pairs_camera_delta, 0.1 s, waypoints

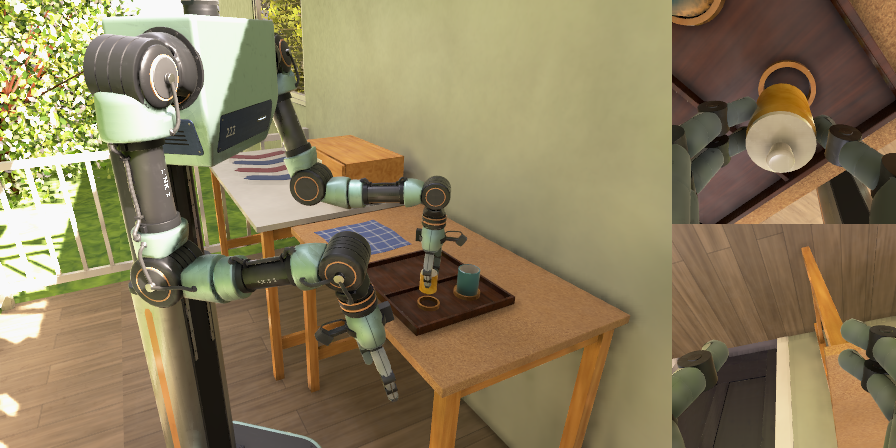R 79 256 757, 28 86 44, -24 -38 89, 78, tips 0 -48 146, 12 47 147, -12 47 147. L 246 140 1155, 1 92 39, -35 37 -86, 36, tips 0 27 145, 12 -26 146, -12 -27 146. Base. Camera 677, -2 -92 -39

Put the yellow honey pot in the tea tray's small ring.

R: position x=-1 y=+0 z=-1 grip=-1 thumb thumb_x=+0 thumb_y=+0 thumb_z=+0 index index_x=+0 index_y=+1 index_z=+0 middle middle_x=+0 middle_y=+0 middle_z=+0 | L: position x=+2 y=+26 z=+4 grip=-14 thumb thumb_x=+0 thumb_y=-13 thumb_z=-4 index index_x=+0 index_y=+9 index_z=-2 middle middle_x=+0 middle_y=+12 middle_z=-3 | base forward=+0 left=+0 turn_left=+0.0
